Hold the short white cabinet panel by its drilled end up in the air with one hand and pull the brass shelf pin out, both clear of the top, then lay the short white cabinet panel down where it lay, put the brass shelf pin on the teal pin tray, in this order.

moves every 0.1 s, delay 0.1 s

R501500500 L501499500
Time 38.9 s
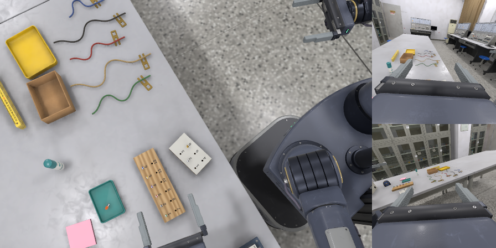C576 R576698371401508486486509599110e665624366 L485686247467507594594497534110e579658190

Le503510495
Le506526488
Le507537484
Le506541484
Le504542486
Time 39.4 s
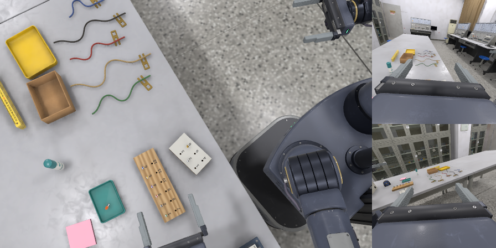C576 R576698370401508485486509599110e665624366 L485686247467507594594497533110e582671184

R500500501 Le502541489
Le499539492
Le498542493
Le494542495
Le495533497
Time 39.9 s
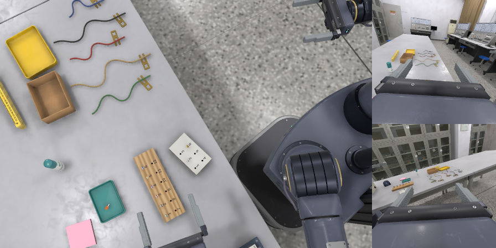C576 R576698371401508486486509599110e665624366 L485686247467507594594497534110e581693180

Re507503504
Re513505506
Re514507505
Re513505505
Re513506506 L500500500
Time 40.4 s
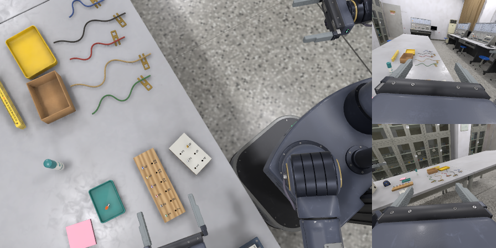C576 R576698371401508486486509599110e670626368 L485686247467507594594497533110e580698180

Re514507506
Re515508507
Re515509507
Re516510508
Re517511508
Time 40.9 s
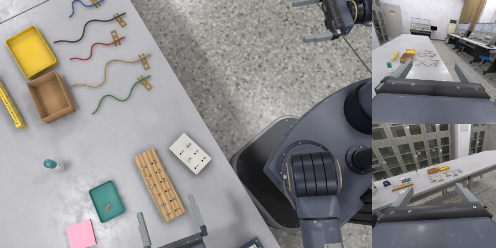C576 R576698371401508486486509599110e678630372 L485686247467507594594497533110e580698180

Re519513509
Re520516509
Re521518510
Re523521511
Re524525512
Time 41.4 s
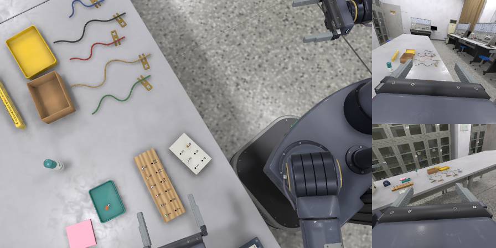C576 R576698371401508486486509599110e689639377 L485686247467507594594497533110e580698180

Re525529513
Re525533513
Re525537513
Re524541513
Re522544513
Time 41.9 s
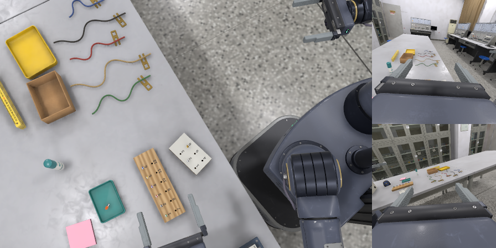C576 R576698371401508486486509599110e703657383 L485686247467507594594497533110e580698180

Re519546512
Re516548511
Re512546509
Re507537506
Re504526504
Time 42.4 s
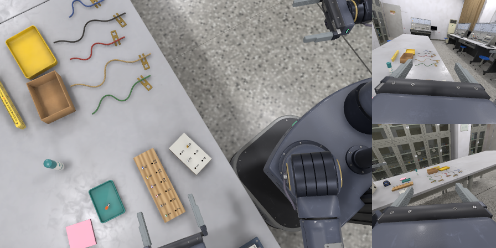C576 R576698371401507486486509599110e710681389 L485686247467507594594497533110e580698180

R499500499500500500480 L500500501500500500460
R493503493500500497500e492531513 L499502506497503501460e492490500
R486507485499499493500 L497505513493507501460
R477510478499501489500e455553536 L495506518490509502460
R470514471499503487500e430550543 L495507519489510502460
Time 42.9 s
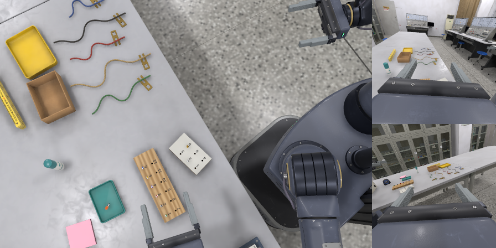C576 R570701365402516485487511599094e701700398 L484687252475514596597501526074e574693180

R465516468499505486500e407528541 L495508520489511502460
R463516466500506485500e396500533 L495508520489511502460
R463516464500507486500 L495508519489511502470
R463517463499508486500 L495509518488511502500
R464517463499508486500 L496509518489510502500
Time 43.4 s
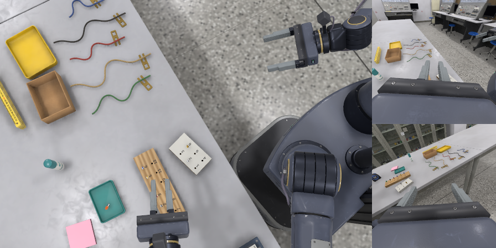C576 R550710347409540495501515599090e647702413 L481692262493534594600508504020e559684183

R464516462500508486500e403475477 L496509518489511502500
R466516461500509487500e411480466 L496510518489511502500
R467516461500509488500e422483459 L496510517488511502500
R468516460500510488500e429489453 L497510517488511503500
R469516460499511488500 L497510517489511503500
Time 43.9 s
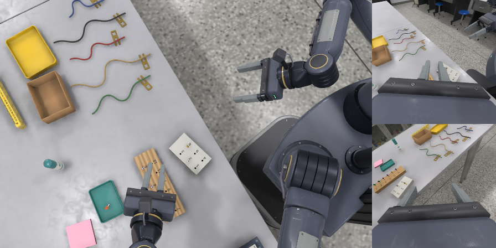C576 R530719327421561509521513597090e602692395 L479698272510553584598511482020e544677189

R470517458499511489500 L496511517489511502500
R471516456499512490500 L496512516488511502500
R474515457500512490500 L496512515488510502500
R475516454500513490500e464503434 L496512515489511502500
R478516454499513491500 L496513515489511502500
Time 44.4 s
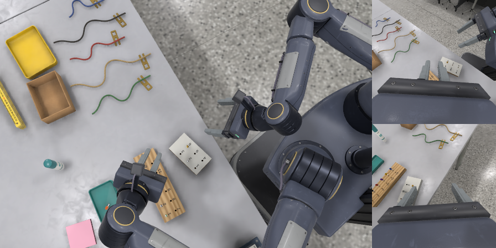C576 R514728304438575524545508589090e577690363 L476705280523569568591508460020e529671199

R481516453499514492500 L496514514488511503500e474497522
R486513457500513494500 L497513513488511503500
R491513459500512494500 L496514513489511502500
R495510468500511496500e497494446 L497513512490510502500e478503521
R497506477501510498500e501493457 L498510509492507502500e483505516
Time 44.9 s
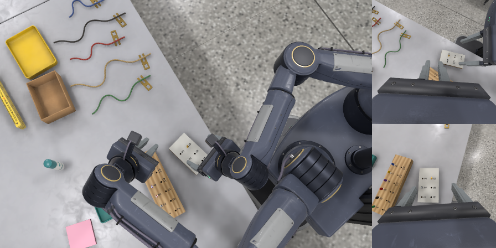C576 R507736283456582537565501576090e569691330 L473713287532582547581502442020e516670212

R499502486501506500500e501497472 L499506506495504502500e489504510
R500501494500502500500e501499489 L500502502498502501500
Re500500497
R501499500
hold
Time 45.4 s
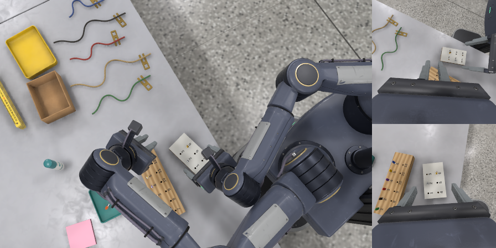C576 R506737279459582540570500572090e570689323 L472715289533585542579500438020e514671214

hold
hold
R502499500 L502498500
R503498500 L503497500
hold
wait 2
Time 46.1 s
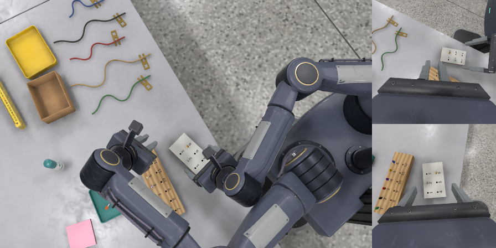C576 R506737279459582540570500572090e570689324 L473714289533585542579500438020e514670214

R499507502
R497516504
R497520506
R497519505
R498516504
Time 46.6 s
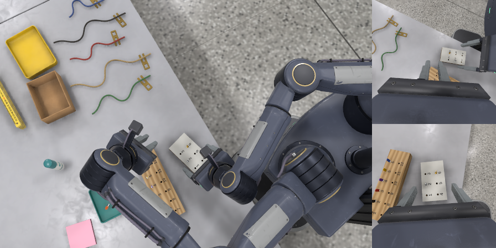C576 R505744281459582540570500572090e569693325 L473714289533585542579500438020e514670214

R499513502
R499509501
R500506501500499500466
hold
R501501500
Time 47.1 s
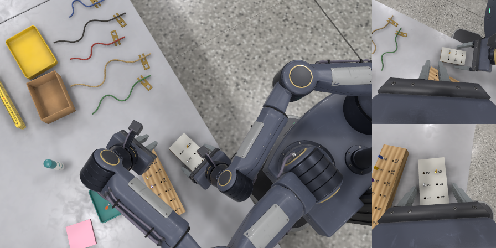C576 R504749282459582540569500572089e569696325 L473714289533585542579500438020e514670214

R501500500
hold
hold
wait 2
R501491500 L502499500
R501482501 L503500501
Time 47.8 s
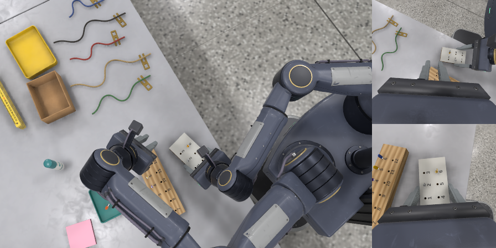C576 R504749282459582540569500572069e569695325 L473714289533585542579500438020e514671214

R500473504500499501500 L504500503
R498469507500497500500 L504501503
R497476509500491500500 L504501504
R496486509500485500500 L505501504
R496493509500482501500 L505501505
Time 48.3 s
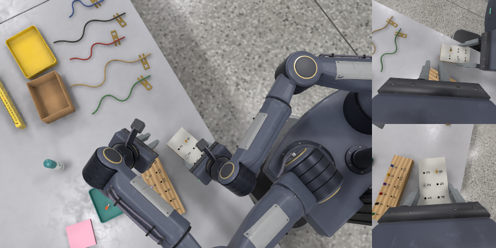C576 R502737285455582535562500579069e570689333 L474715290533585542579500438020e514671214

R495494509500481501500e502502529 L505501504
R495496509500481500500 L506501505
R495496509500481500500 L506501506
R496496509500482500500 L506502506
R496497510500482500500 L506502506
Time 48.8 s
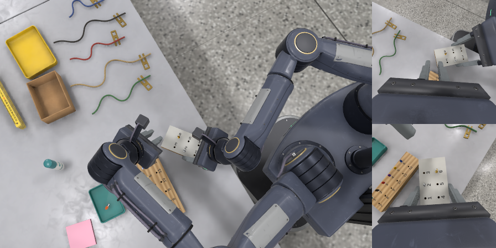C576 R499735290445582518531500595069e572689348 L477716293533585542579500438020e514670214

R496497510500481500500 L506502506
R496496510500481501500 L506502506
R496496509500482501500 L506502505
R497496509500482500500e507510521 L505501505
R497497509500482500500e507509519 L505501504499499500500
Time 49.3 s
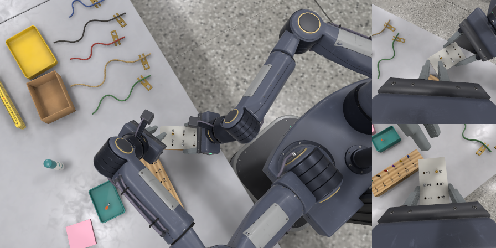C576 R496734295442582499498500600069e576692361 L479718296533585542579500438020e514670214

R497497510500481500500e507509518 L505501505
R497496509500482500500e508507517 L505501504500500500500
R497497509499482500500 L505501504
R497497509500481501500 L504501503
R498496510500481501500 L504500503
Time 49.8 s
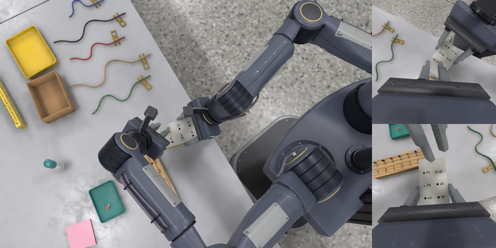C576 R494733300447582479464500593069e579696369 L481719298533585542579500439020e513670215

R498496510500482500500 L504500503
R498497510500482500500 L503500503
R499497509500481500500 L503500502
R499497510500482500500 L503500502
R499497510500482500500 L503500501
